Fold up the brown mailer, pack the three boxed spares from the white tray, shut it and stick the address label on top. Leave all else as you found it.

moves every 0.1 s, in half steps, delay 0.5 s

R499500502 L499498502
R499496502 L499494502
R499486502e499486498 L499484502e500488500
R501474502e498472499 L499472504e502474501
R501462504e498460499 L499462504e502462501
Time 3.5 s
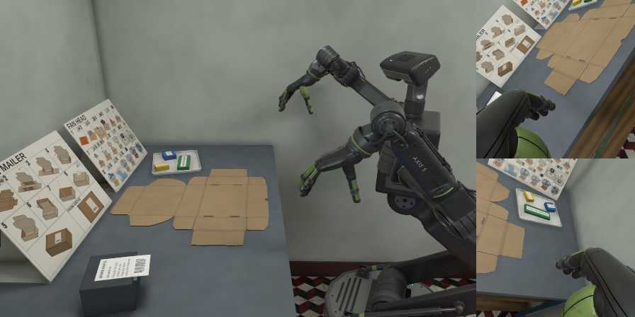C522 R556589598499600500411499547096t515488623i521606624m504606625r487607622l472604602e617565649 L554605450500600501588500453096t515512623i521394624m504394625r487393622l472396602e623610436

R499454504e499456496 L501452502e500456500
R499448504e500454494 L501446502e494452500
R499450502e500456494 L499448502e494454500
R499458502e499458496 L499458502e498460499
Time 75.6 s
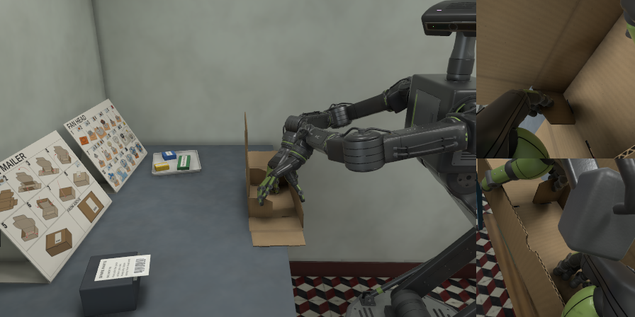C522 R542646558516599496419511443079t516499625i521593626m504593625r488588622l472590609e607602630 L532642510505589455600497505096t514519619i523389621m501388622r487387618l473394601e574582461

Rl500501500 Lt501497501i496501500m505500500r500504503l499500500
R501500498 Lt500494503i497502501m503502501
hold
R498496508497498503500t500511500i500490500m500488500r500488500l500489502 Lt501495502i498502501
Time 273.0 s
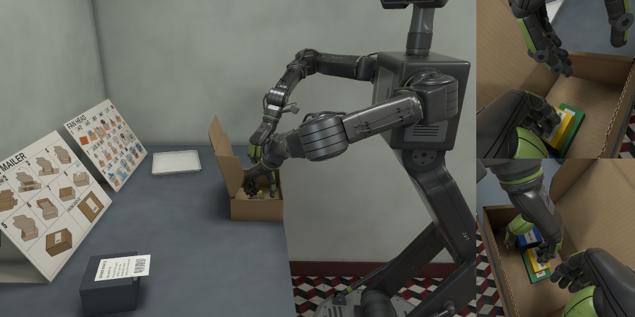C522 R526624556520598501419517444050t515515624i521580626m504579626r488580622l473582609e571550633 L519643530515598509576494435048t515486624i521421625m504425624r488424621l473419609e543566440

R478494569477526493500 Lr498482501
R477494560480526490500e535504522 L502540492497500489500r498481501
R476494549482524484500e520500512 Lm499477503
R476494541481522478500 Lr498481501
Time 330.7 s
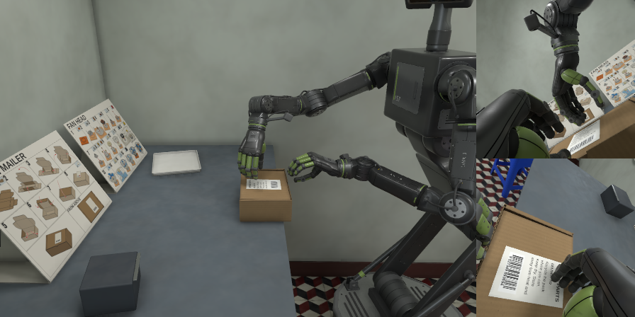C522 R514628543505599513462514408051t515514624i521580625m504580625r488580622l473582609e575585608 L547631533421561503561579495022t515472624i521435625m504435625r488434622l473432609e650628472

L485556500e493502504
L474538503
L470514504
L470502504
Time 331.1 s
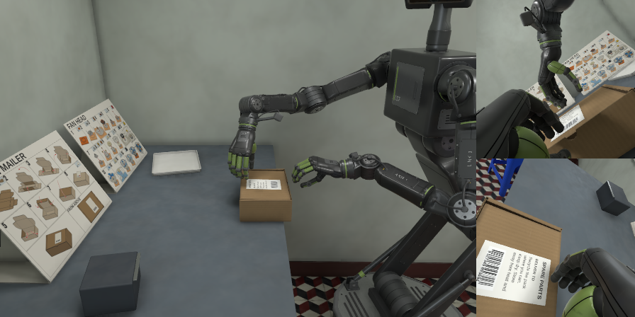C522 R506628544506599513462514408051t515514624i521580625m504580625r488580622l473582609e573580601 L551637532435575513573566484022t515472624i521435625m504435625r488434622l473432609e648624462

L470500502
L468500501
L470500502m501500500
L482500503
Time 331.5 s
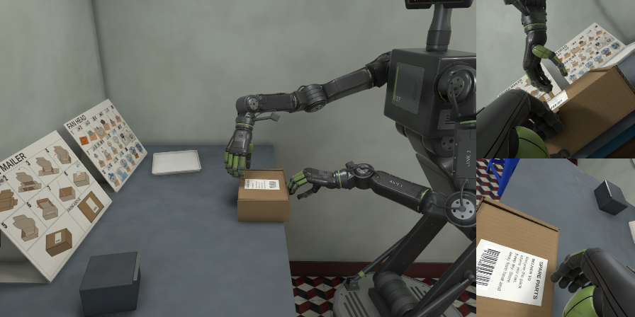C522 R505628544505599513462514408051t515514624i521580625m504580625r488580622l473582609e572579601 L546646532437576514575564483022t515472624i521435625m504435625r488434622l473432609e645624463

Lm501499501
R504498501 Lm500499501
hold
hold
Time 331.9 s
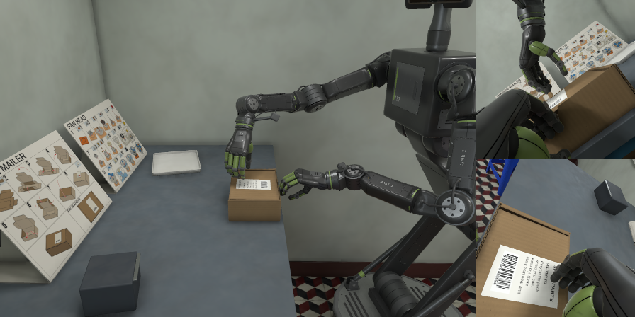C522 R505628544505599513462514408051t515514624i521580625m504580625r488580622l473582609e572579601 L539646532437576513575564484022t515472624i521435625m504435625r488434622l473432609e640624466

hold
hold
R503498503 L503496503m499500499
hold
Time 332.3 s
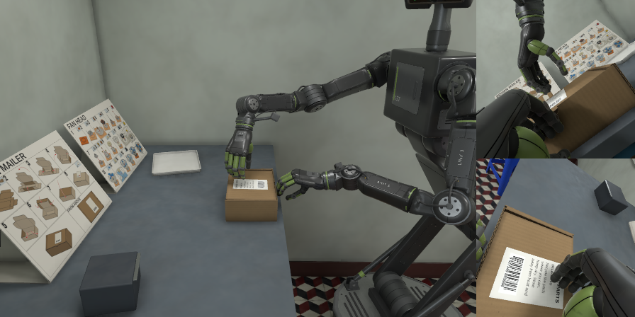C522 R505628544505599513462514409051t515514624i521580625m504580625r488580622l473582609e572579601 L538646532437576513575564484022t515472624i521435625m504434626r488434622l473432609e640624466

hold
L502498501
hold
R498502501
R489512503
R489522503
R496528501
R510522501
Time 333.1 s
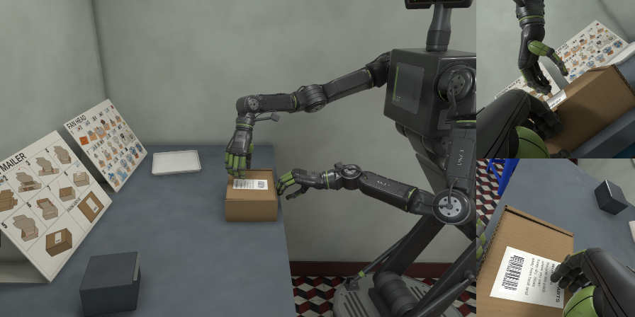C522 R505628544505599513462514408051t515514624i521580625m504580625r488580622l473582609e572580601 L539646532437577513575564484022t515472624i521435625m503434625r488434622l473432609e640624466

R529514502
R541514503
R547514503m500502501
R549514503
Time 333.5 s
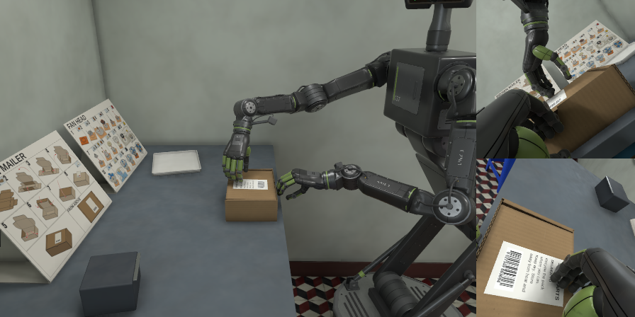C522 R503632544505599512462514408049t515514624i521578625m504578625r488580622l473582609e572578597 L539646532437577513575564484022t515472624i521435625m503434625r488434622l473432609e640624466

R549514502i500501501m501502501
R548514501m501502501e511518528
R548514501i501501501m501503501
R547514503
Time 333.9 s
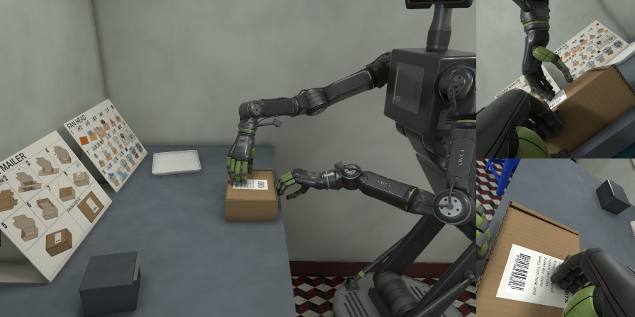C522 R509632544504599511462512408049t515514624i521579625m504578625r488580622l473582609e574585605 L539646532437577513575564484022t515472624i521435625m503434625r488434622l473432609e640624466

R547512503
R539500509i501501500
R524472524
R511446534m500500501
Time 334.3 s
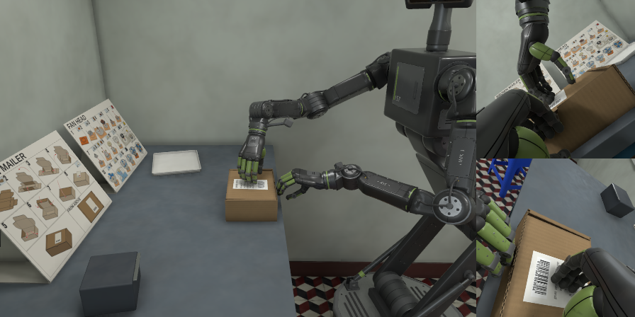C522 R517633543503599511462512408050t515514624i520579626m504579625r488580622l473582609e577589612 L539646532437576513575564484022t515472624i521435625m503434625r488434622l473432609e640624466

R504432537i500499500m500498500
R505448526
R503474511
hold
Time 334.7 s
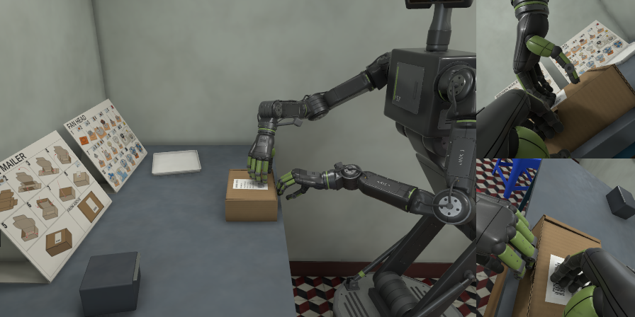C522 R524631545505599512462513409052t515514624i521580626m504581626r488580622l473582609e579591617 L539646532437577513575564484022t515472624i521435625m503434625r488434622l473432609e640624466

hold
R502498501
R510490515t500490500i500510499m500510499r500510500l500509500 L508490486t500513500i500487500m501487500r500489500l500488500
R524474540 L519474462t500524500i500476500m501476500r500481500l499479500
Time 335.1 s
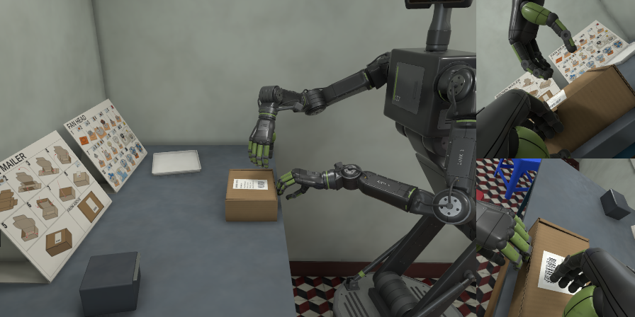C522 R524620551505599513462513409050t515514624i521579626m504580626r488580622l473582609e578588622 L539646533437576513575564484022t515472624i521435625m503434625r488434622l473432609e640624466

R534462555i500508500 L528462444l500482500e517470434
R537460558l500501499 L532460438m500488500r500486500
R536462558 L530462440l501498500
R533462559 L528462439l500497499
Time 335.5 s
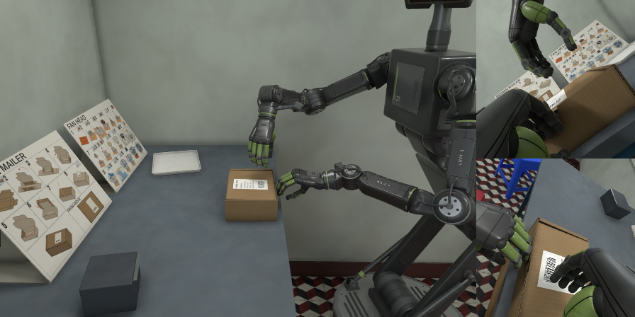C522 R525620552505599513462514409054t515512624i521581626m504582626r488582622l472585609e578588623 L539646531437577513575564484027t515474624i521432625m504432625r488432622l473430609e640624465

R526470547 L521470454500502500500
R513484520 L510486480
R503496503 L501496496
L500498500
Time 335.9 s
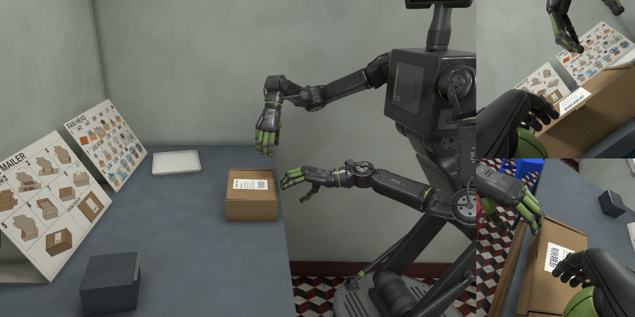C522 R532612565504599513462513409070t515504624i521589626m504590625r488590622l473588609e582587636 L545637518437577513575564484069t515495624i521411625m504411625r488412622l473411609e645617451

hold
hold
hold
hold
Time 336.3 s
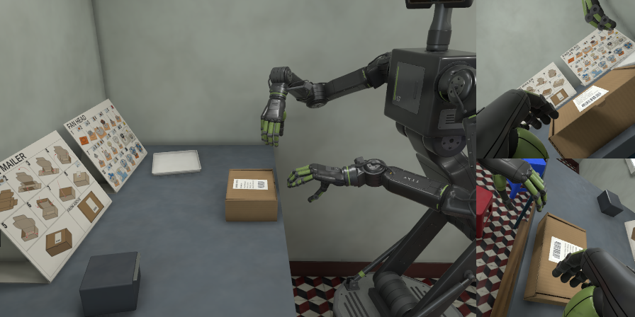C522 R535608571505599513462513409070t515504624i521589626m504590625r488590622l473588610e584586641 L548634512437577514575564483070t515496624i521411625m504411625r488410622l473411609e648612445

hold
hold
hold
hold
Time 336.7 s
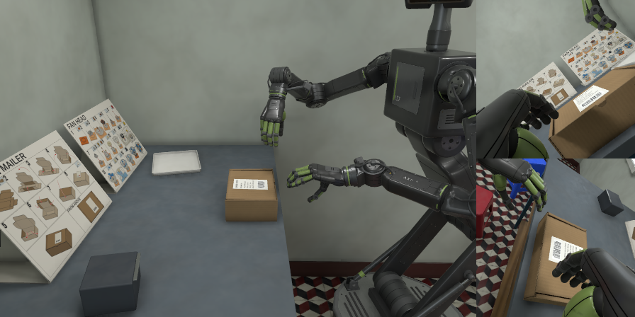C522 R535608570505599513462514409070t515504624i521589626m504590625r488590622l473588610e584585641 L548634512437577514575564483070t515496624i521411625m504411625r488410622l473411609e648612445

hold
hold
hold
hold
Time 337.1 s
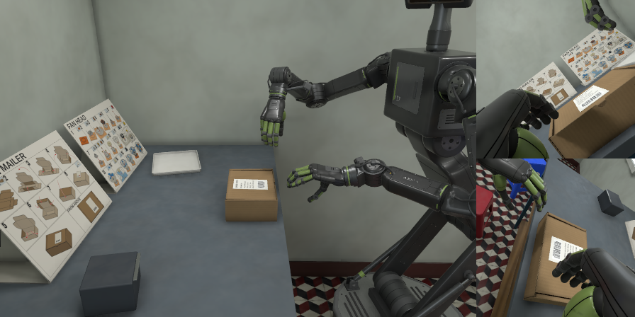C522 R535608570505599513462514409070t515504624i521589626m504590625r488590622l473588610e584585641 L548634512437577514575564483070t515496624i521411625m504411625r488410622l473411609e648612445

hold
hold
hold
hold
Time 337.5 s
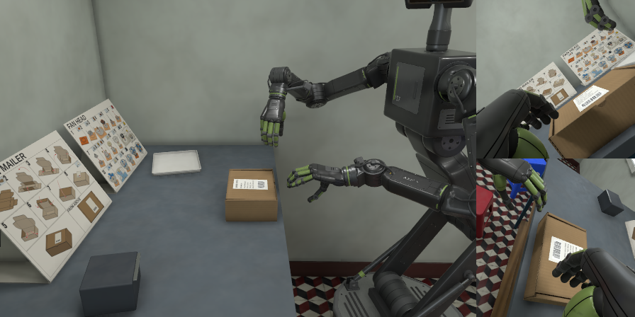C522 R535608570505599513462514409070t515504624i521589626m504590625r488590622l473588610e584585641 L548634512437577514575564483070t515496624i521411625m504411625r488410622l473411609e648612445

done
